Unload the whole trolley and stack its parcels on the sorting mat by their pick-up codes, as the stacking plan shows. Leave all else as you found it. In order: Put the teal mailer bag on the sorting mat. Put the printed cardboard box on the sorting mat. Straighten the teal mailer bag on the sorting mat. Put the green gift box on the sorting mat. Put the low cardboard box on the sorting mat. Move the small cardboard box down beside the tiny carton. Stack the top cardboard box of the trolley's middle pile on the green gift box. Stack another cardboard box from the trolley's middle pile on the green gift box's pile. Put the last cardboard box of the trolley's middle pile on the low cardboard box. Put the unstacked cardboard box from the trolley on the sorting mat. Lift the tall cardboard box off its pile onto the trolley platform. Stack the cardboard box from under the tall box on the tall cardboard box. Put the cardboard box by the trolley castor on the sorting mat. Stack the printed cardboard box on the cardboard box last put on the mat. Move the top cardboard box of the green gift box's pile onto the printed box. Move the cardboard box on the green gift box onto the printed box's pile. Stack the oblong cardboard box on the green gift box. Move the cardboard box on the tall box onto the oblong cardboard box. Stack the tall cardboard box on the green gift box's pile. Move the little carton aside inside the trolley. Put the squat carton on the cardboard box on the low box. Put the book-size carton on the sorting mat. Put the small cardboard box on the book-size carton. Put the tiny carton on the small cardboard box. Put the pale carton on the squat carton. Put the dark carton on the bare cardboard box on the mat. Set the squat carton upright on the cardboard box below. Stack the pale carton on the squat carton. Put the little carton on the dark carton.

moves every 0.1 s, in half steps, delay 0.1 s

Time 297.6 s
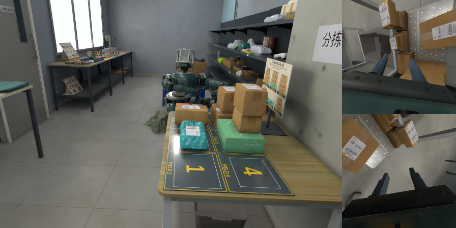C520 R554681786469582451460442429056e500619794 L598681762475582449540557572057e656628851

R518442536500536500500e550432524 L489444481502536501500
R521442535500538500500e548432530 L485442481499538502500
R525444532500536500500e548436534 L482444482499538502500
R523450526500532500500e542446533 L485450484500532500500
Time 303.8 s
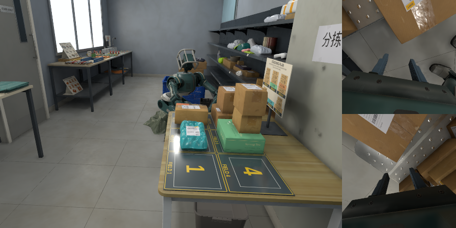C520 R562755751498600497580500439056e511648773 L605755830502600503421500561057e639662883

R501532503 L497530496500500500493
R503554504500500500496 L497552496e475524492
R505568504 L497568496e464534492
R503578504 L495576496e455542492
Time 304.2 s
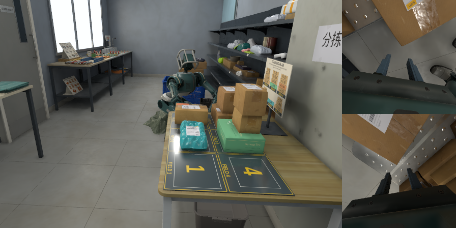C520 R562761752498600497580500440044e514653774 L604761830502600503421500561044e635666882

R504574502 L496574498
R502558501 L498558499
R502538501 L498538499
R508518511 L493518488
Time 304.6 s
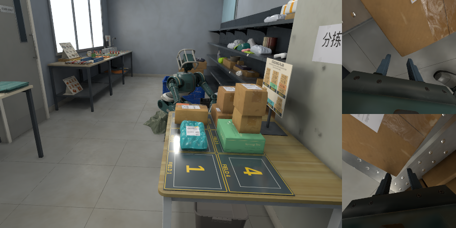C520 R562778753497600497580500440044e522667783 L604778829502600503421499561044e624676881

R514506522 L484506477
R517500524e512492499 L484500474
R520502527e513492500 L484500477
R520502527 L484498477
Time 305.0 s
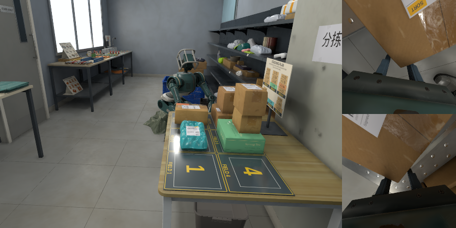C520 R564779756497600496580500440044e523667783 L601779825502600503421499561045e618677878

R518502531 L484498474
R519502534 L484496474
hold
hold
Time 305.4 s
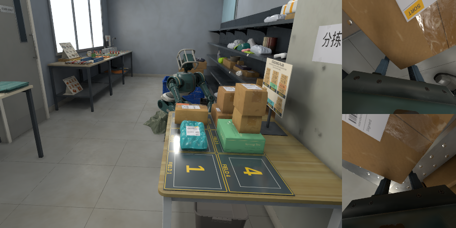C520 R565779756497600495578499438046e524666782 L601780825502600504422499562047e617678878

R517502533505494498492 L484490474497494501492
R517498533 L484486474
R519492534 L487482472495496502492
R519488534 L487476472495496502500
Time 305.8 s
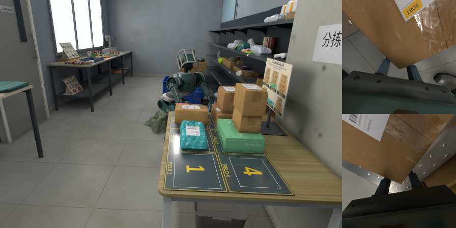C520 R565779756497600495578499437046e523666782 L601780825503600505422499562042e617678878

R519488534 L484472473
R519490534 L483474472496496503492
hold
hold
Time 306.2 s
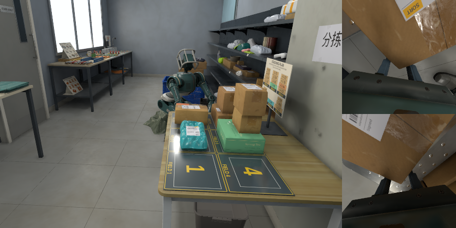C520 R565776756497600495578499437045e522664781 L601778825503600505421499562040e619676878

hold
R521486535505494498500 L486472473
R523470535 L489456472495498502500
R526448535504496497500 L494436471e530462488
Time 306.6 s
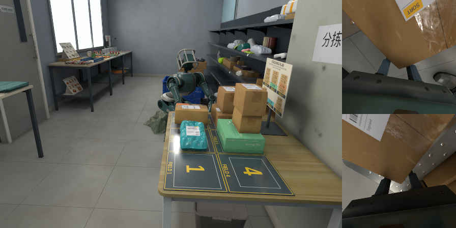C520 R565775756496600495578500437045e522663780 L601777825502600505421499562040e620676878

R526436537505498498500 L500422471495500502500e539452488
R533420538505498498500 L508406470496502503500
R531412542505500498500e489438477 L511398472496504503500
R534406541506500496500e488434479 L509392471
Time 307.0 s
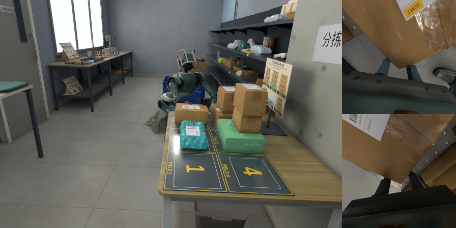C520 R566762757496600495576500435045e518653775 L604764825503600505423499564040e630667879

R535408539506498496500 L509394471496502503500
R535406539506500496500 L512392470496504503500
R535402539504500497500 L512394470495504502500
R535402537504498497500 L511394472495502502500e525436499
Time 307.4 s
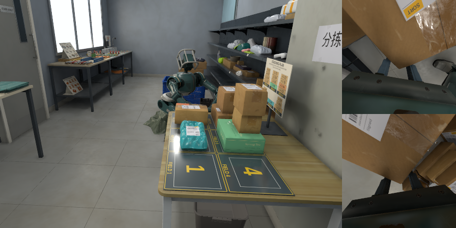C520 R569743758496600496573500431045e513640771 L611744825503600505426499567040e641656881

R537404538504498495500 L511394472496502503500
R537404538504498495500e497450496 L512392470496504503500
R535404537504498495500e498450499 L509394473e506468492
R535400539504498497500 L509394473495502502500e510444498
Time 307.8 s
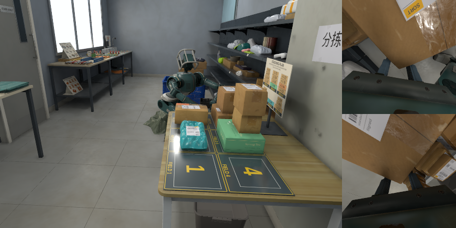C520 R573721760496600496569500428045e509628770 L618722824503600505430499571040e649642885

R536400540504498497500 L511392472495504502500
R535402537503498495500 L511392472495504502500
R535404539503498495500 L506396474496502503500
R536398535502496496500 L508396475496502503500
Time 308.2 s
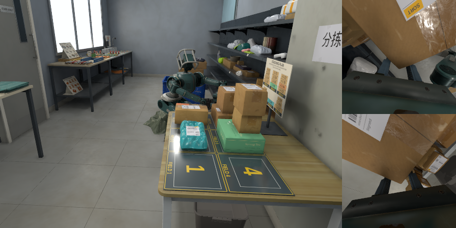C520 R576701761496600496565500424045e507620770 L624702824504600504433499574040e653630889

R538398536502496496500e514454507 L508396475496502503500
R538402536503496495500e514452509 L509396473496504503500
R536402535503496495500 L507396472496504503500
R535398537502496496500 L505396476496502503500e490448493
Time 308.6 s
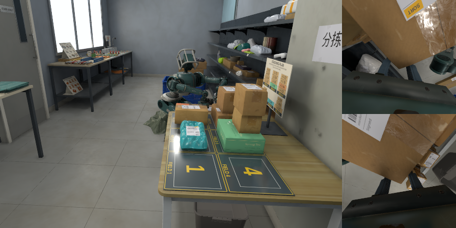C520 R579684763495600497562500421045e508613771 L629684823503600504436499577040e654624891

R537396538502496496500 L504394478496502500500e488448492
R537398538502496496500 L504396478496502500500e486452489
R538398536502496496500 L505396476497504501500e481448489
R538398536500496496500 L505398476497504501500
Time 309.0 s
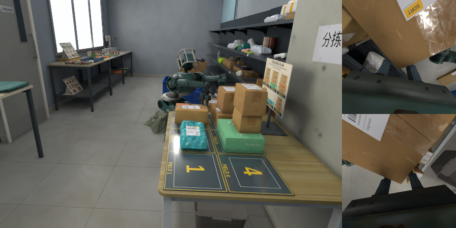C520 R583662765495600497558501418045e511603774 L635662822503600503440499580039e653612893

R538396536500496496500 L502400477497504501500
R537398538500496496500 L501400479497504501500
R537400538501496494500e533452525 L501400479497504501500
R535398537500496496500e535450528 L500402478497504501500e462442477
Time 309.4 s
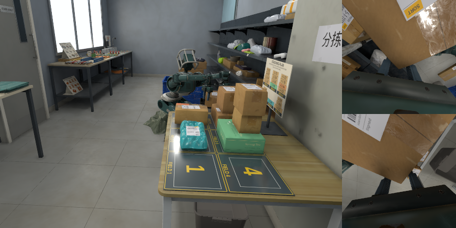C520 R586642766495600498554501416045e515596777 L641642821503600503443499582040e650603892

R538396536500496496500e540452533 L500400478497504501500e454432476
R538398536500496496500 L499402479497504501500e448432475
R538400536500496496500 L497404479497504501500e442442468
R536408535500496496500 L497408479498504499500e441458461
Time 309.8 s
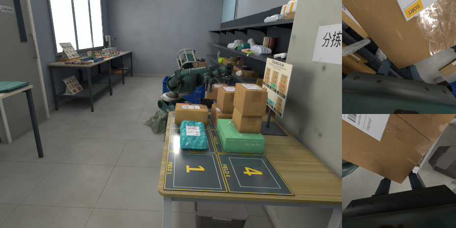C520 R590622768495600498550501413045e522587783 L647622821503600503447499585039e642591890

R534420536500496496500e541454544 L493420479498504499500e443468457
R531436533e534460541 L487440481e448474461
R530454530 L481460480497502501500e451478468
R525474530500492496500 L478476481e463484476
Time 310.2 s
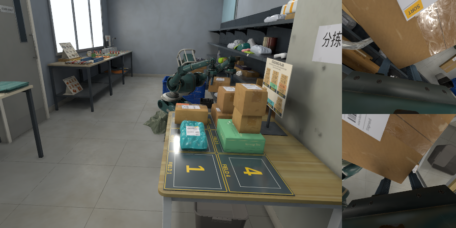C520 R592608770495600498547501412045e528581790 L651608820503600502449499586039e634586885

hold
hold
hold
hold
B500498499
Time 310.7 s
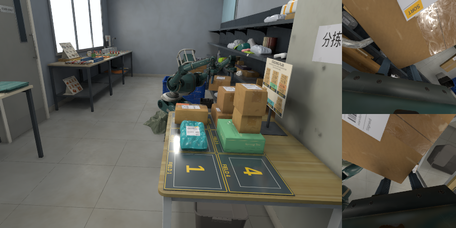C520 R593607770495600498547501412045e528581790 L652607820503600502450500586039e633585884

B500495497
B499492495
B499489493
B499485491
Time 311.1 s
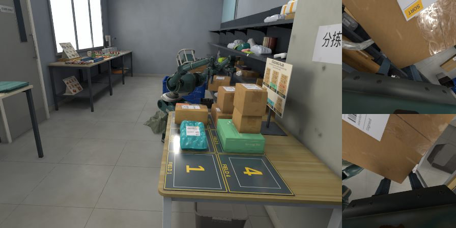C520 R590607768495600498546501411045e525581789 L650607818503600502450500587039e632585882

B498482489
R521492526 B498480487
B498477485
B497474484
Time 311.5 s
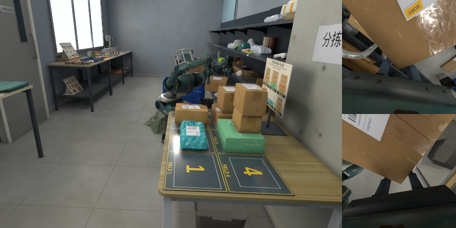C520 R579607761495600498543501410045e513581783 L640606808503600502454500589039e623585872

B497471482
B497469481
B497468480
B496466478
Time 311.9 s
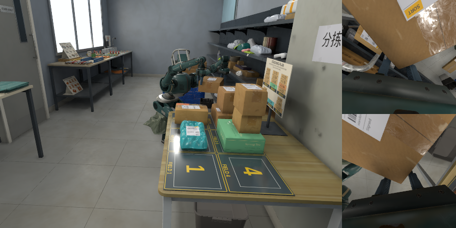C520 R561607750495600499538501407045e496581776 L625607794503600502458500591039e611585858

B496464477
B496463477
B496463477
B496462476
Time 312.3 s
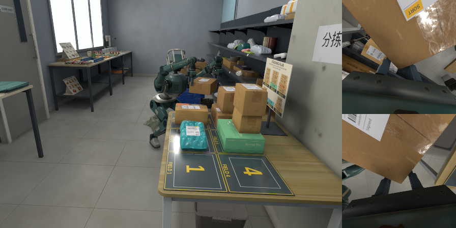C520 R541607741495600499532501405045e480581771 L607607781503600502464500593039e600585847

B496461475
B496461475
B496461475
B496462476
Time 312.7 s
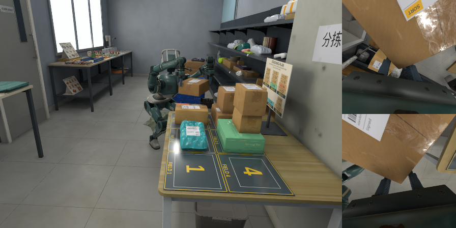C520 R512607729495600500524501403045e452581764 L582607763503600501472500596039e578585828

B496463477
B496464478
B496465478
B497467478
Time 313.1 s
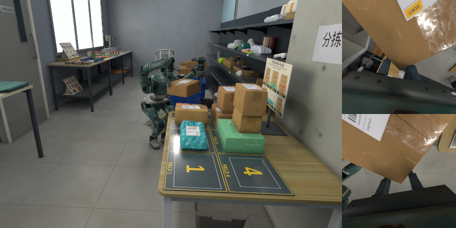C520 R488607721495600500517501401045e430581760 L560607750503600501479500598039e560585816

B497469480
B497471482
B497473483
B498476484
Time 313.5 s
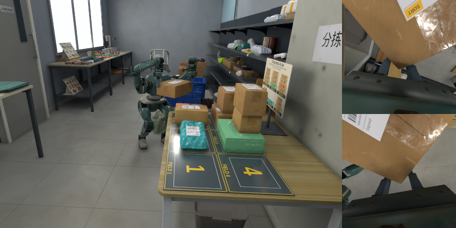C520 R469607716495600500512501401045e416581759 L543607742504600501484500599039e549585808

B498478486
B498481489
B499485491
B499488492
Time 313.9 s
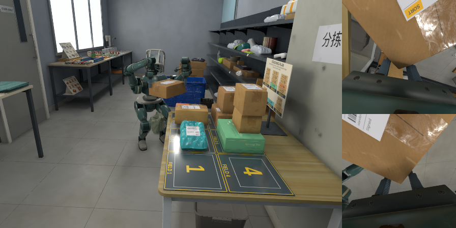C520 R454607713495600500507501400045e403581758 L528606735504600501488500599039e537585802

B499491494
B499493496
hold
B503498498
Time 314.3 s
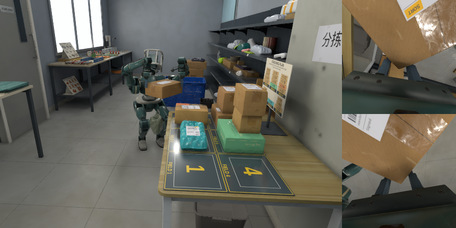C520 R447607712495600500505501400045e397581757 L522606733504600501490500600039e532585799

B509496496
L465496494 B517492492
B525488488
B532484484
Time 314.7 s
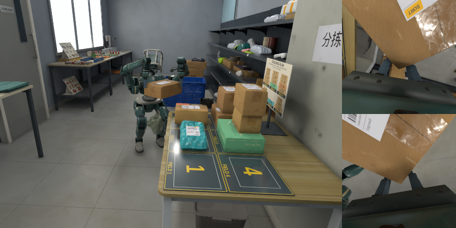C520 R444607707495600500504501400045e394581751 L519606726503600501492500600039e530585790

B538480481
B543477479
B548474477
B553472474
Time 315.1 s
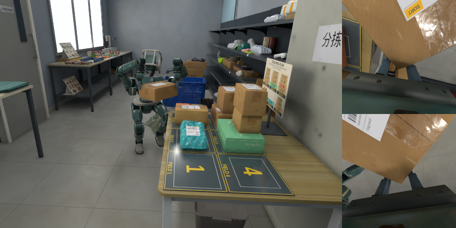C520 R433607688495600501498501400045e385581734 L509606703504600500498500600039e523585764

B556471472
B558470471
B560468471
B562467470
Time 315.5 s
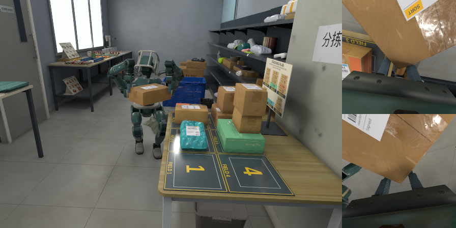C520 R418607665495600501490501400045e375581718 L494607675504600500505500600039e514585738

L464496501 B561468470
B561468470
B559469471
B556470472
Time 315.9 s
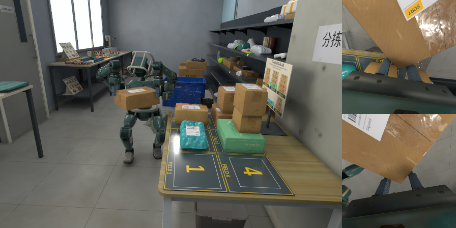C520 R396607639495600502481501402045e358581695 L473607641504600500515500599039e499585703

B552473474
B547475477
B543478479
B536481482
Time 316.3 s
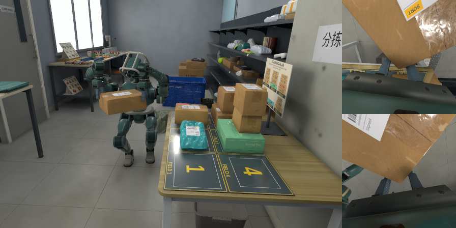C520 R373607616495600502473501404045e339581674 L450607611504600500523499597039e480585667

B530485485
B523488489
B516492492
B508496496
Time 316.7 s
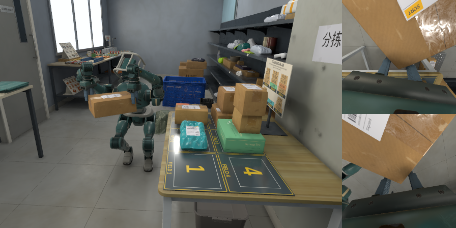C520 R362607606496600502469501405045e332581667 L439607598504600500527499596039e473585656

B503499500
B505498504
B510496509
B517493514
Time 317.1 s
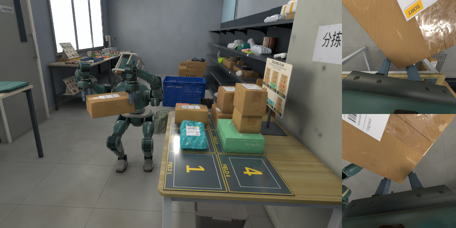C520 R361607604496600502469501405045e330581664 L438606596503600499527500596039e471585653

B522490518
B527488522
B532486527
B537485531
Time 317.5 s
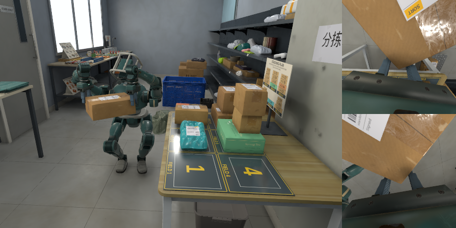C520 R364607590495600502475501403045e330581646 L442606587504600500521500598039e472585645

B542483535
B546481538
B550480542
B554478545
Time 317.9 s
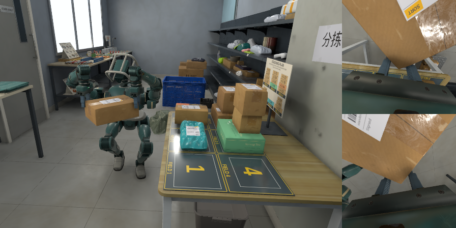C520 R371607570495600501484501401045e332581625 L448606574504600500512500599039e473585636

B556477547
B559476550
B563476553
B565475554
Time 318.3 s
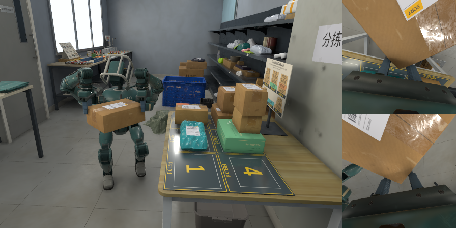C520 R387607536495600501500501400045e341581579 L463606554504600501495500600039e477585617

B566474555
B567474557
B567474556
B568474557
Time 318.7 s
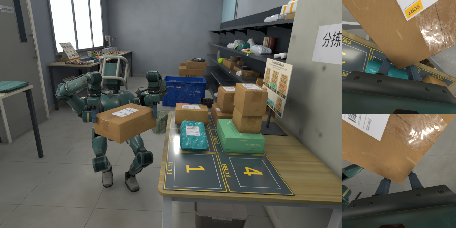C520 R407607509495600500515501401045e352581549 L479607537503600501481499598039e483585604

B567474556
B567474556
B566474556
B565474555
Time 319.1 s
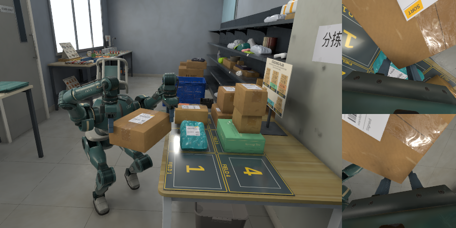C520 R434607482495600499532501405045e374581512 L501606522503600502464500593039e493585588

B561475551
B560476550
B557477548
B553479544
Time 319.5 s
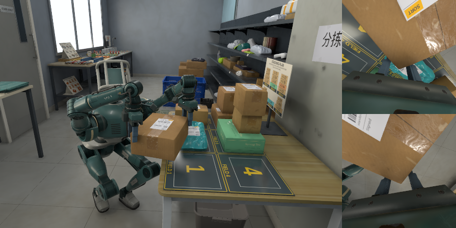C520 R467607458495600498548501413045e405581474 L525607509503600502448499585039e507585572

B549480541
B545482538
B541483535
B536485530
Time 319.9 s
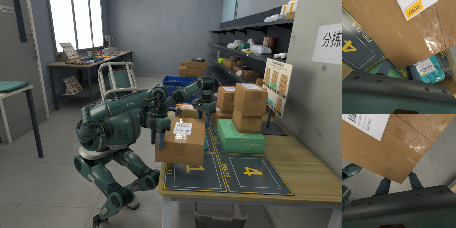C520 R490607447496600498558501418045e423581459 L542607504503600503439499579039e515585566

B532487527
B526489522
B520491518
B515493513
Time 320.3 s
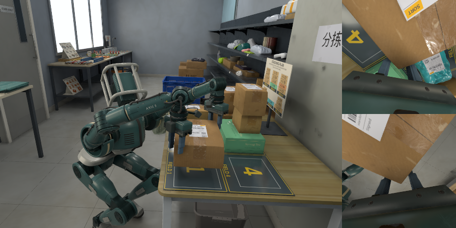C520 R508607440496600497565501424045e442581445 L555607502502600503432499573039e524585560

B510495509
B505498504
hold
hold
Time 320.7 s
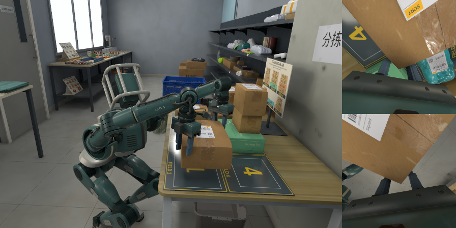C520 R513607438496600497567501425045e445581443 L558607501502600503430499572039e525585559

hold
hold
R509504531 L474506476
R503516530501492498500 L472518475498502499500
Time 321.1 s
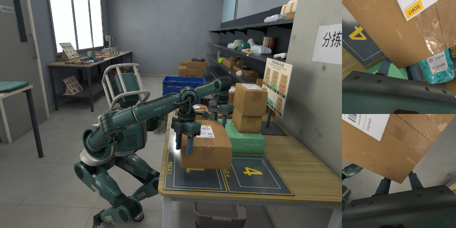C520 R513607439496600497566501425045e445581443 L558607501502600503430500572039e525585559

R495532529 L467534477
R488544530502494496500 L461546479
R489552528 L465554476499504502500
R491548529501494498500 L467552477499504502500
